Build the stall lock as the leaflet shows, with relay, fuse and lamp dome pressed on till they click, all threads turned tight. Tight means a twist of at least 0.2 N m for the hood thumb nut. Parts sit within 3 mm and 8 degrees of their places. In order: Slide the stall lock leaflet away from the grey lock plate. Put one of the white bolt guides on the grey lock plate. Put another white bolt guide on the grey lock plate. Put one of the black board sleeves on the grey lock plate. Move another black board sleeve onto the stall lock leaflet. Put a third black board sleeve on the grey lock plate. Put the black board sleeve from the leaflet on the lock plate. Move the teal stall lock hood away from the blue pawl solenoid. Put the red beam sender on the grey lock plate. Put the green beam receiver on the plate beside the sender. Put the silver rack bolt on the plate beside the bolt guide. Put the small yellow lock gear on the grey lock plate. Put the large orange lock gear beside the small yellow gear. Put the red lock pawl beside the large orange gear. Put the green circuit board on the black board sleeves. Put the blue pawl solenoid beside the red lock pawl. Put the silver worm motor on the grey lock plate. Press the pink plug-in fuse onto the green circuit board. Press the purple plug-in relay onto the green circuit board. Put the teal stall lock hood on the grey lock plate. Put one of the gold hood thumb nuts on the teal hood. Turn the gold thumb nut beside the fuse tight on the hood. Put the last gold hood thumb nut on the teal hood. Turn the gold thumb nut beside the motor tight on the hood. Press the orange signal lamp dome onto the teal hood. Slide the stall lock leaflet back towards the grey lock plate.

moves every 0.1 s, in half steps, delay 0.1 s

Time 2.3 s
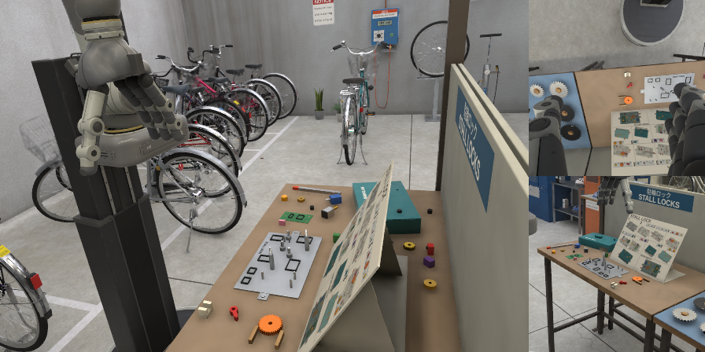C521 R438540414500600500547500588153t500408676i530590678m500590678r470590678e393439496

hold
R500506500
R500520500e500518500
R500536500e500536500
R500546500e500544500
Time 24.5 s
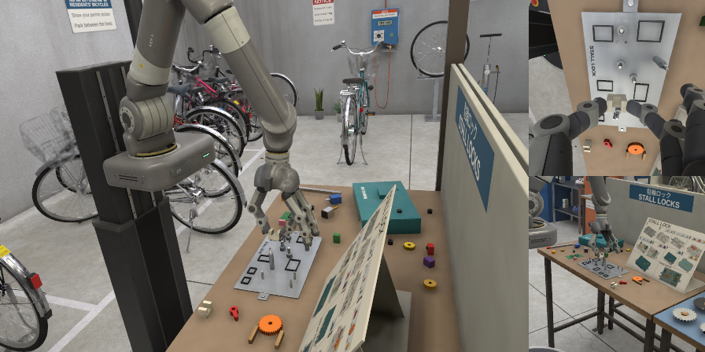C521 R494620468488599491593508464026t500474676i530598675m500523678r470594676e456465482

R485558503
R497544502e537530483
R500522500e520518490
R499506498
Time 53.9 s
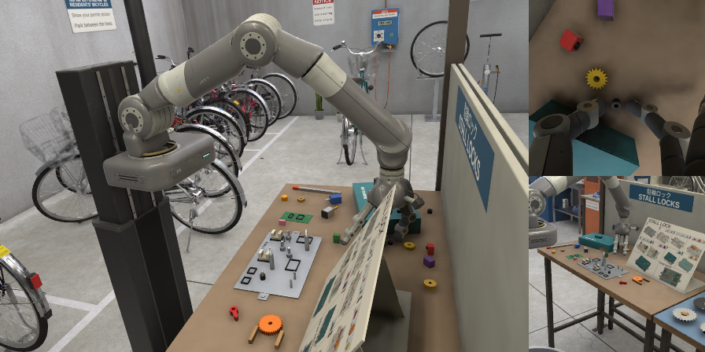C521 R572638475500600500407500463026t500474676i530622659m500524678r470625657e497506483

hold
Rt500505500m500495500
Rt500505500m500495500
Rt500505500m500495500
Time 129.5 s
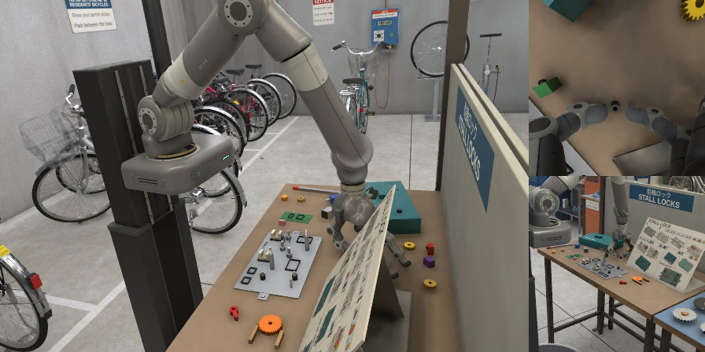C521 R546641462502600497567496426023t500476658i530622660m500522660r470625657e494487463

R500510500i500504496
hold
Rt500500501i500504496
Ri500503497
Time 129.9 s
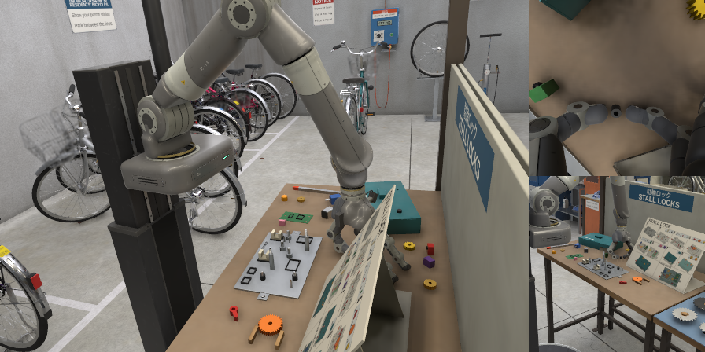C521 R546644462502600497567496426023t500476657i530622660m500522660r470625657e496489463

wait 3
R500504500t500500502i500503497
hold
hold
Rt500499502i500503497
Rt500503501i500505496m500496500
Rt500504501m500495500
Rm500495500
Rt500503500m500495500
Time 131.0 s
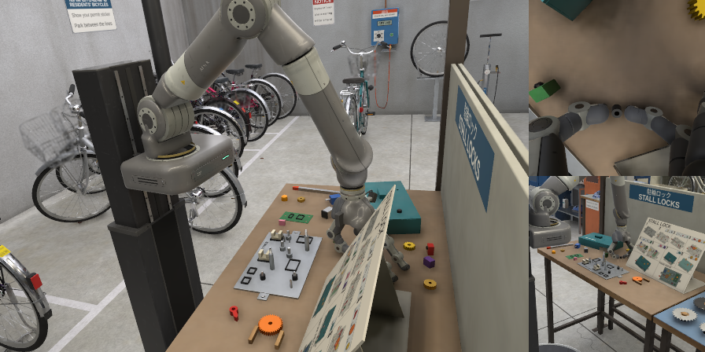C521 R546643462502600497567497426018t500478657i530621660m500519660r470625657e496489463

R501504497t500503501m500495500
Rm500495500
R501504497t500498501m500499500
Rt500500499i500500499m500497498r500497502
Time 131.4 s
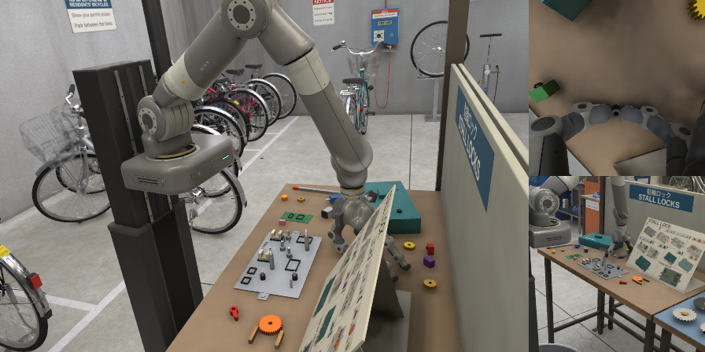C521 R546643462502600497567496426010t500481657i530623659m500515661r470625657e496489463

Ri500496503r500494505
R499502498t500502500i500495504m500496498r500493506
R499494498i500496503r500492506
R499472498499502498500t500502500i500499501r500492506
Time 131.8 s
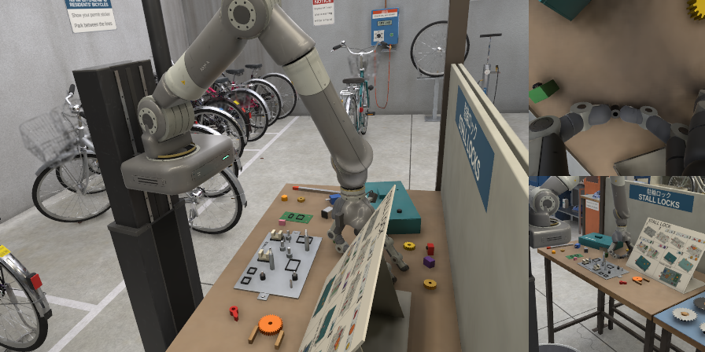C521 R546644462502600497567496426010t500480657i530617663m500514660r470621660e496489463

R498444501497504499500r500492506
R495412503497508499500t500503499i500502499r500492505
R489394509496512498500
R470404531497520495500
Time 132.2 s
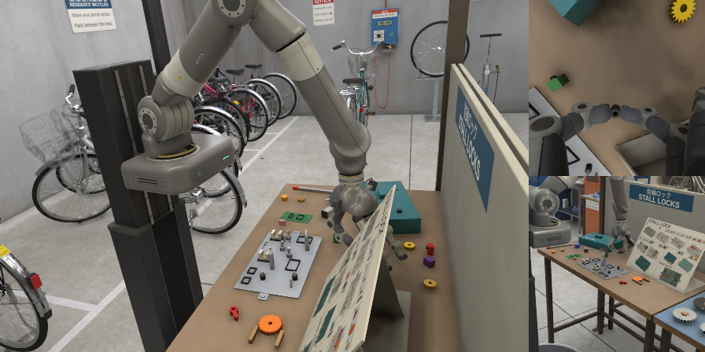C521 R546632462503600495564494424010t500481657i530614666m500513660r470610668e489480466

R449430557499532491500r500498501e437432557
R435468568501544490500i500499501e452448562
R428500566502552489500
R431502533505568492500
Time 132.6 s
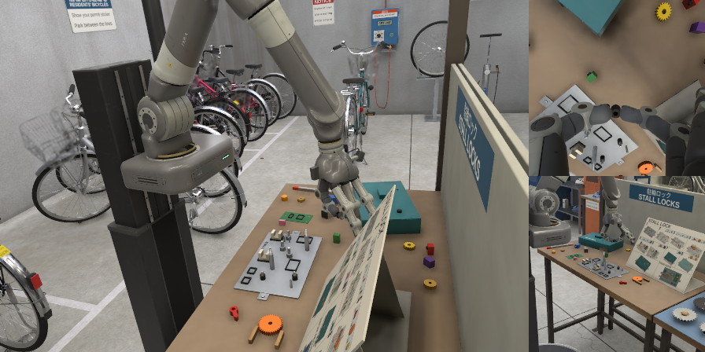C521 R536617472508599492544490411009t500481657i530614666m500514660r470606670e476465479

R440486489505588497500
R448480453505598504500
R455484434506598513500
R454496422507592515500
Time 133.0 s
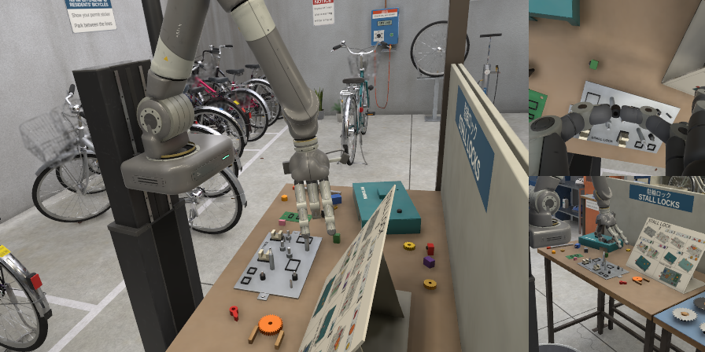C521 R522615472506599490483491402009t500481657i530613667m500514660r470606670e470460488

R447510411506586513500e507514455
R440522403503572505500
R437534403500556496500
R447554418498548494500
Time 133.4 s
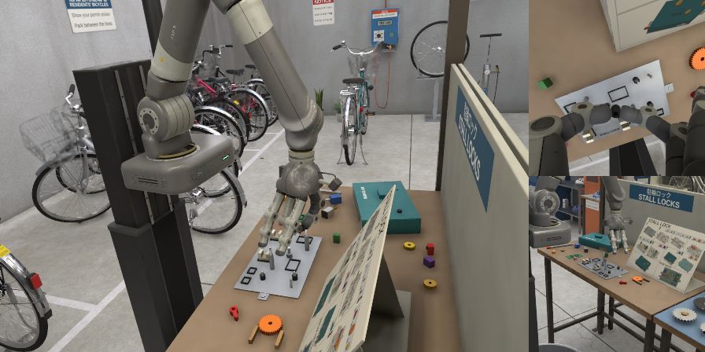C521 R511616453494600496427492432009t500481657i530613667m500514660r470606670e470462480

R466572434498546497500
R486574452499538498500
R496562472502526499500
R500536488500512500500
